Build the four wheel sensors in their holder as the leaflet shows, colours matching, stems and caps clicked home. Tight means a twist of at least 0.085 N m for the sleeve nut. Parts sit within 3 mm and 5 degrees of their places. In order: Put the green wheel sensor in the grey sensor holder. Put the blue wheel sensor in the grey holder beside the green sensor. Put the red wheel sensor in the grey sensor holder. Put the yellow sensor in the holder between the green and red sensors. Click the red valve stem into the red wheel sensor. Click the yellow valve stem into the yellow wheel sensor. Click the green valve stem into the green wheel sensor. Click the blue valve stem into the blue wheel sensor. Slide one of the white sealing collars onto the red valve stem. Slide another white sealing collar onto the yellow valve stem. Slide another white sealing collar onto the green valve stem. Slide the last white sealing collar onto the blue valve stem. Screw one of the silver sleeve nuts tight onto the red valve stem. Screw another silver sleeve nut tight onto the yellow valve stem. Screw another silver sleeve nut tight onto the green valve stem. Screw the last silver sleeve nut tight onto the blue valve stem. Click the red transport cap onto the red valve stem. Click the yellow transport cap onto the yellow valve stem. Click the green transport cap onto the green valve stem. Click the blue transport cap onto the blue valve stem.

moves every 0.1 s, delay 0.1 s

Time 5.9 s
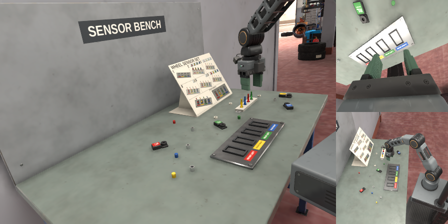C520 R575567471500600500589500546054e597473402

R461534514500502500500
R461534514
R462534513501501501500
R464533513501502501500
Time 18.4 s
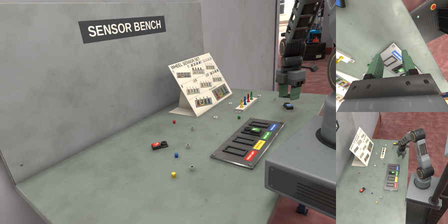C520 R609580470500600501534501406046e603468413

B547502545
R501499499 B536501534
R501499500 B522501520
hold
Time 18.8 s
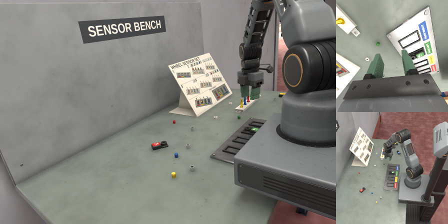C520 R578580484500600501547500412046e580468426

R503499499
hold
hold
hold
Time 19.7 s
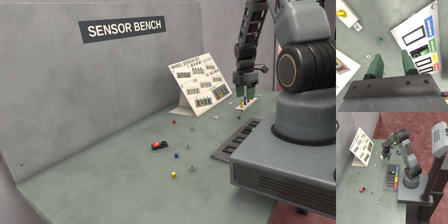C520 R576580485500600501548501412046e578468427

R507500503500497500500
R517500507500493500500
R527501511500488500500
R535501515500484500500
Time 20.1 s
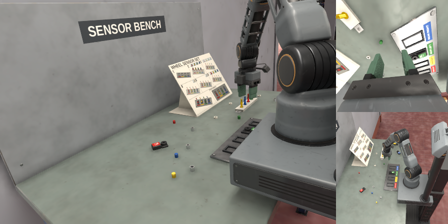C520 R580580486500600501553501415046e580468428

R540501517500482500500
R541501517500482500500
R542503517500482500500
R542508518500481499500
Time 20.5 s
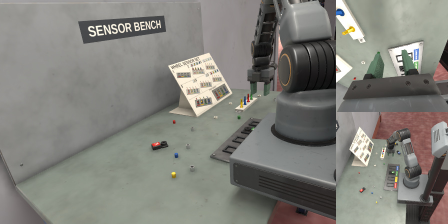C520 R597580493499600501573501432046e588472432

R542513518500481499500
R541517518501482500500
R541520517501482500500
R541522517500482499500
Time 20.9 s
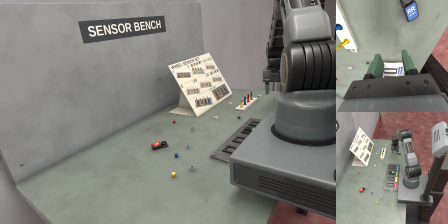C520 R616586500500600501590501456046e598481438

R539523516500483499500
R531521513501486500500
R521518510501490500500
R511513505500495499500
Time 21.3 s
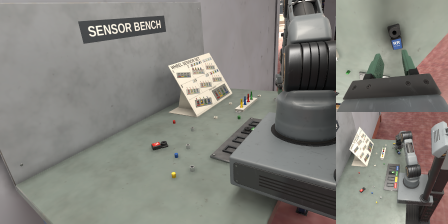C520 R633595506500600501598500479046e607493444

R503507502500498499500
R500502500
hold
hold
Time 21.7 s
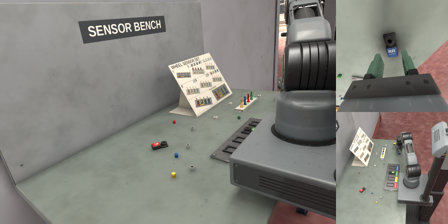C520 R636599507500600500599500485046e609497446

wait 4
R500503501
R500506501
R500512501500501501500
R501517501
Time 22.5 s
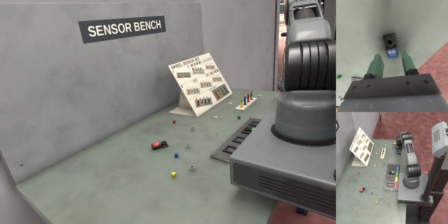C520 R636600508501600501599500484046e609498446

R501515500
R500509500
hold
R500501500
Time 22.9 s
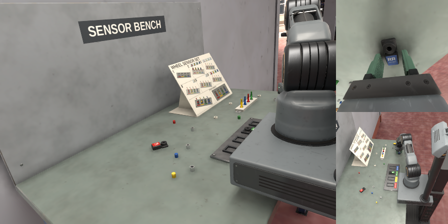C520 R636606508500600501599501484046e610502448

R500500500500500500460
R500500500500500500460
R500500500500500500460
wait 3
R500500500500500500460
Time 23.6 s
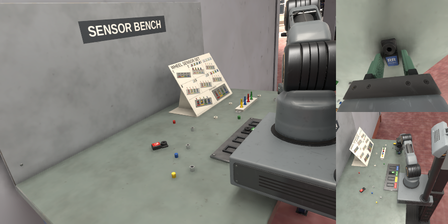C520 R636606508500600501599500484039e610503448

R500500500500500500465
hold
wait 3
R500496500
R499492499
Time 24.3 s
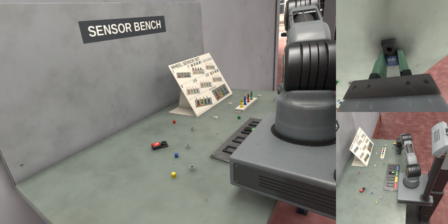C520 R636606508500600501599501484029e610503448

R496483497500498500500
R492476493500495500500
R484478485500490500500
R476485478500486500500
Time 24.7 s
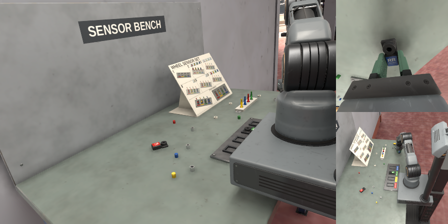C520 R634600506500600501599500487029e608496446

R472490474500483500500
R471493473500482500500
R470496473500481500500
R469498472500481500500
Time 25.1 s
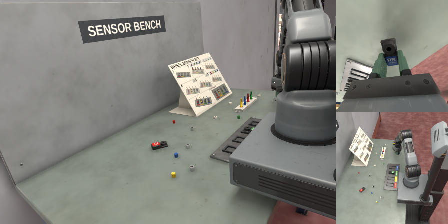C520 R624595497500600501600500508029e602484440

R469499472499481500500
R470499472499482500500
R470500472500482500500
R470500472500481500500
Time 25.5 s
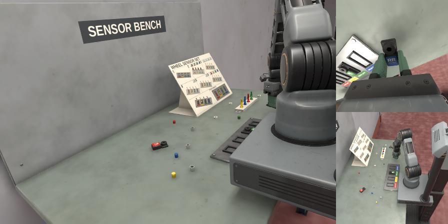C520 R608594484500600501592499540029e595476435

R470500472500481500500
R471501473499482500500
R473503475499484500500
R476506478500485500500
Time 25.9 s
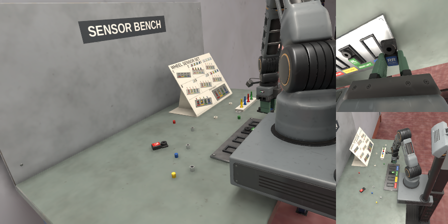C520 R594594472501600501576499565029e588471430

R484511485500490500500
R492514492500495501500
R497512498
R499506500
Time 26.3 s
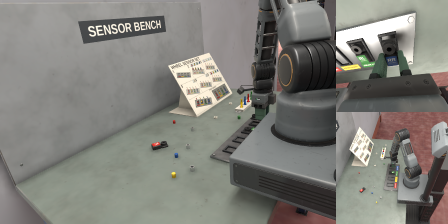C520 R587599466500600501565499576029e584471431

R500502500
hold
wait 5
R500500499
R501501498499499499500
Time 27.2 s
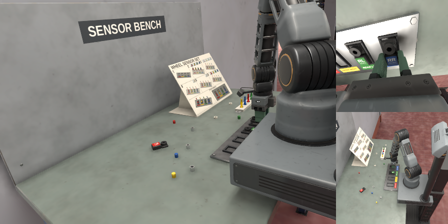C520 R586601466500600501565499576029e584472433

R501502499
R500503500
R500504500
R500505500
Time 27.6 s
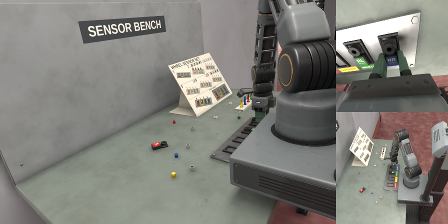C520 R587601465501600501564499577029e584473433

R500505500
R500504500
R500504500
R500505500
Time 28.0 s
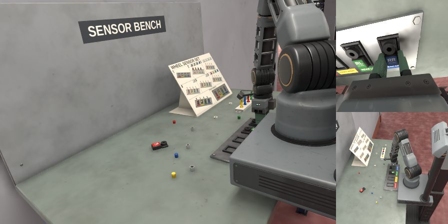C520 R587604465501600500564499577029e584474435

R500505500
R500500500
hold
hold
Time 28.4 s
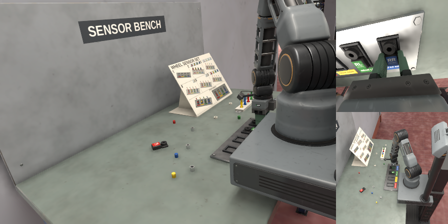C520 R587604465500600501564499577029e584475435

hold
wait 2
R500500500500500500510
hold
hold
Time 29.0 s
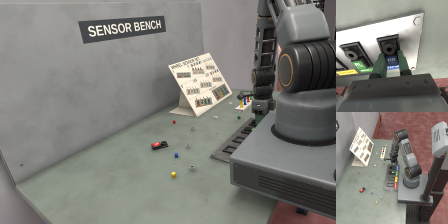C520 R587604465501600501564499577029e584475435

hold
hold
hold
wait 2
R500497500500500500507
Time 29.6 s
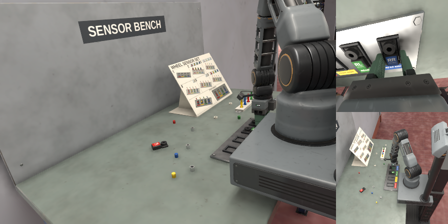C520 R587604465501600501564499577039e584475435

R500492500500501500500
R495484499500503500500
R488478498500507500500
R474482494500514500500
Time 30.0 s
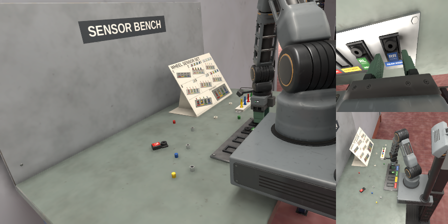C520 R585599465501600501567499574046e584472432

R461489492500521500500
R453495491500526500500
R449499490500528500500
R448501490500529501500
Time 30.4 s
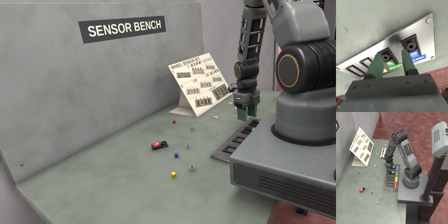C520 R567595462501600501588499548046e574468427

R447501490500530501500
R447500490500530500500
R447501490500529500500
R447501490500529501500
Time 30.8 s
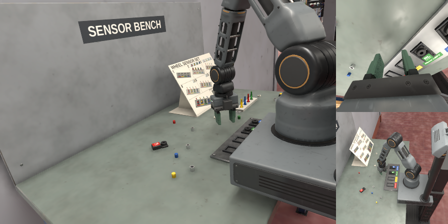C520 R544595458501600501600499504046e561469424

R447500490500529501500
R447501490500529501500
R447501490500529501500
R447501490500530500500
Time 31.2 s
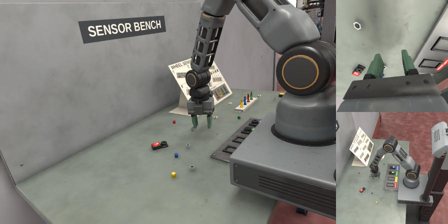C520 R520595454500600500592500461046e549472421

R447501490500530500500
R447503490500529501500
R447503490500529501500
R448503490500529500500
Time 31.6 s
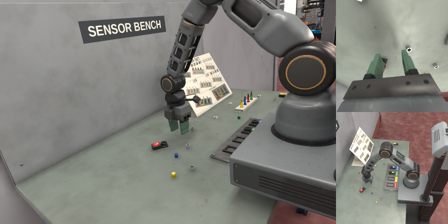C520 R499595451500600500569500428046e537477418

R451505491501527500500
R461507493501521501500
R473509495500515501500
R486507498500508501500
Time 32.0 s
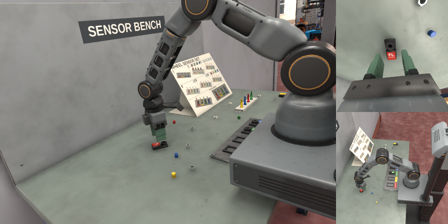C520 R479597448500600501536500407046e527486416

R495505500500503501500
hold
hold
hold
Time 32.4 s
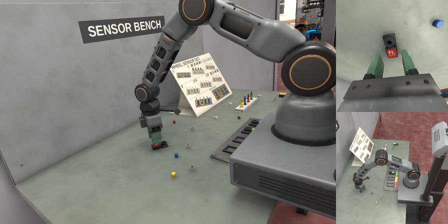C520 R475600447500600500529500404046e525489416

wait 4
R500502500
R500506500
R500512500500501500500
R500516500
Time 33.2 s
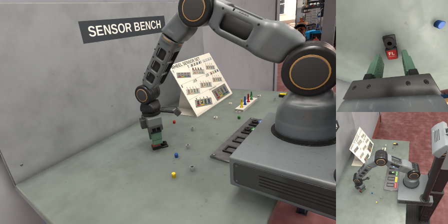C520 R475601447500600500529500404046e524489416

R500514500500501500500
R500508500
R500503500
hold
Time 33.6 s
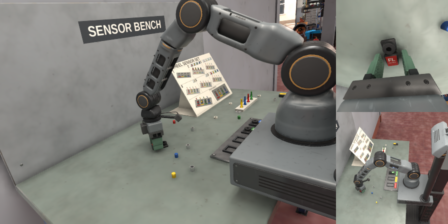C520 R475606447500600500528500404046e523493417

R500500500500500500460
R500500500500500500460
R500500500500500500460
hold
R500500500500500500462
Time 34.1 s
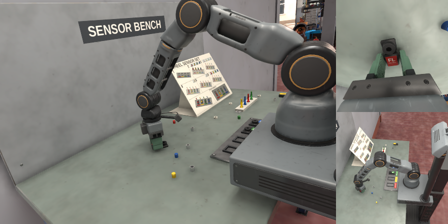C520 R475607447500600500528500404033e522493417

hold
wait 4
R500497500
R500492501
R503482503500498500500
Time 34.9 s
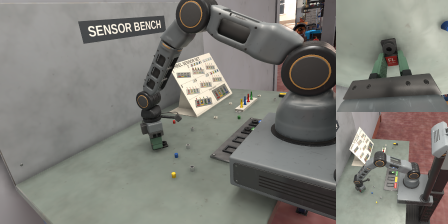C520 R475606447500600500528500404029e523493417

R508472507500496500500
R515467515500492500500
R523467522500488500500
R528470527500485500500
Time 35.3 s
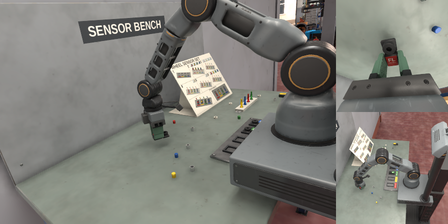C520 R477597449499600501532501405029e528485417

R530474530500483499500
R530480531500482499500
R531485530500483500500
R528489528500485500500
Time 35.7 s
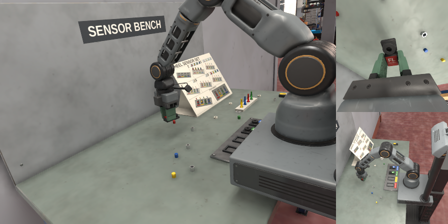C520 R490584461499600501554501416029e539478420

R523492524500487500500
R515496515501491500500
R507498507501496500500
R502499502
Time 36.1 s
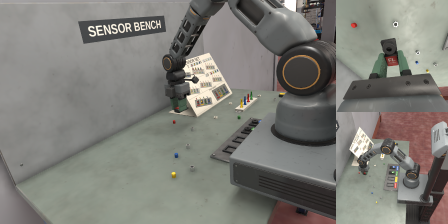C520 R503580473499600501572501430029e545475423

R500500501500500499500
R500500500
hold
hold
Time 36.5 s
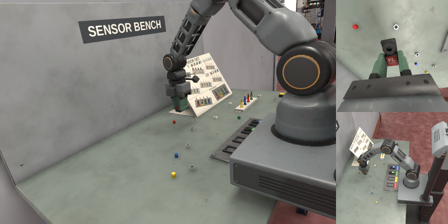C520 R503580473500600501572501431029e545476423

B500500505
B500500513
B500500522
B500500531
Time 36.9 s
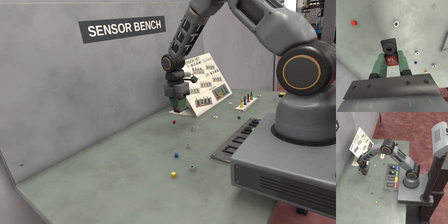C520 R501580471500600501574501433029e544476422

B500500539
R499500499 B500500547
B500500554
B500500561
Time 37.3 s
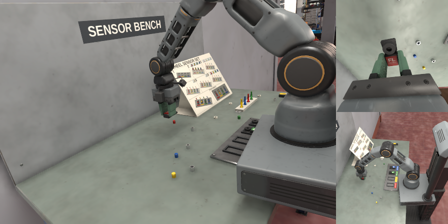C520 R488580459500600501582501443029e539476417

B499500566
B499500570
B499500574
R500500499 B499500577
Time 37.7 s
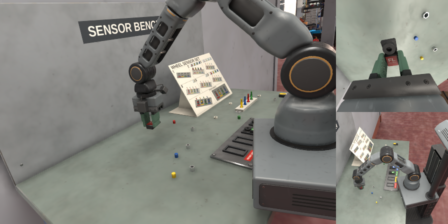C520 R475580439499600501591501458029e531476405

B499500580
B500500581
B500500581
B499500579
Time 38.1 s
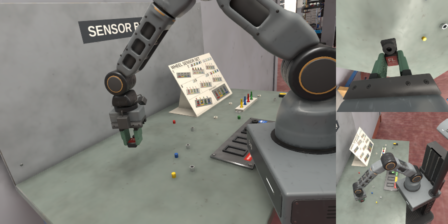C520 R462580408499600501598501482029e524475389

B499500577
B499500574
B499501570
B499501565
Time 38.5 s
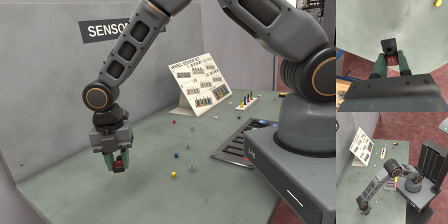C520 R457580373499600501600501508029e522475373

B499501560
B499501553
B499501545
R499500501 B500501537
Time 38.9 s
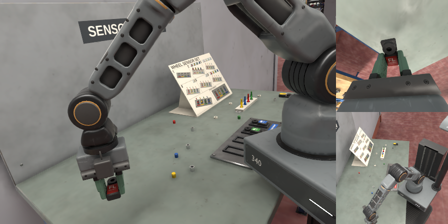C520 R459580349499600500597501526029e524475360

B500501529
B499501520
R500499501 B499501511
B498501504
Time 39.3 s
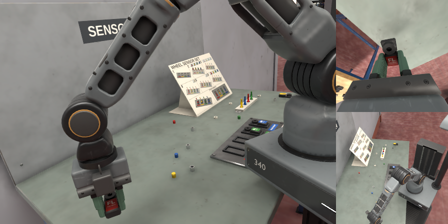C520 R461580338499600500594501533029e525476353

B493501500
B484501500
R501499501 B475501503
B466500509
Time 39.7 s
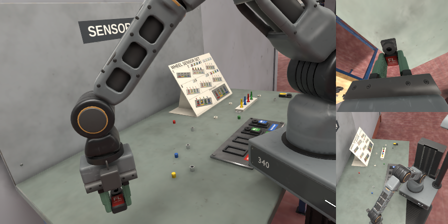C520 R465580343499600500595501532029e528476356

B458500512
B451499511
B445499510
B440498509
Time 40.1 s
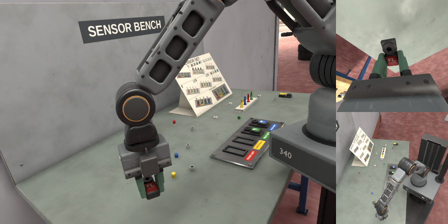C520 R483580350499600500595501532029e544476363

B436498508
B433498506
B432498504
B433498503
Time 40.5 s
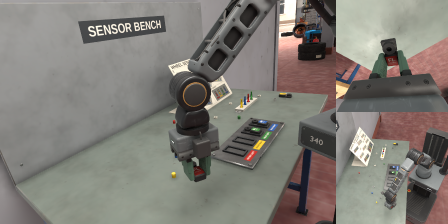C520 R510580360499600500594501533029e570476373

B435498502
B437498500
B440498499
B446498498
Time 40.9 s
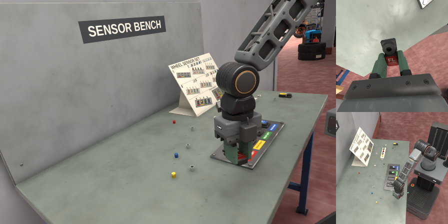C520 R533580369499600500594501534029e597476384

B453498497
B460499496
B468499496
B476499497
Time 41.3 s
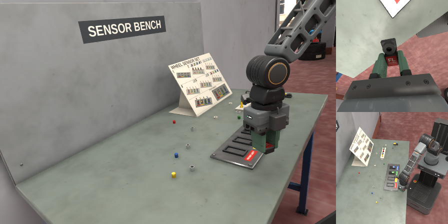C520 R555579379499600500594501534029e617476393

B486499498
hold
R499501500
hold
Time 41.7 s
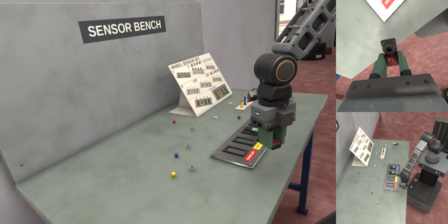C520 R559580382499600500594501533029e623475397

hold
hold
hold
hold
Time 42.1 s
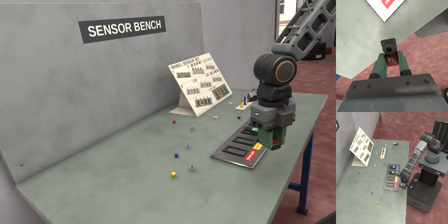C520 R559580382499600500594501533029e623476397

hold
hold
R499500502500499500500 B500500500
R498501507500497500500
R495502517500493500500
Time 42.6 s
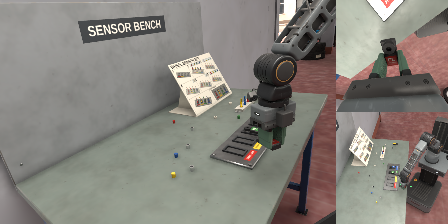C520 R559580382499600500594501534029e623476397

R491504528500489500500
R488507537500485500500
R486510541500483500500
R486516542500483500500
